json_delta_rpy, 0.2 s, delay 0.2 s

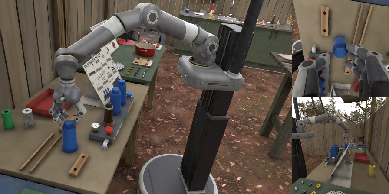R 735 248 177, 0 0 -100, 96 -27 1, 45, tips 0 -33 176, 30 26 177, 0 35 179, -30 26 177. Base. Camera 595 1159 813, -19 -86 -48, -98 15 12

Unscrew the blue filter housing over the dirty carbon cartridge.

{"arm": {"position": {"x": -18.9, "y": -22.6, "z": 16.5}, "rotation": {"roll": 0.1, "pitch": 0.3, "yaw": -19.8}, "grip": 0.41, "middle": {"middle_x": 0.0, "middle_y": -1.0, "middle_z": 0.2}}}
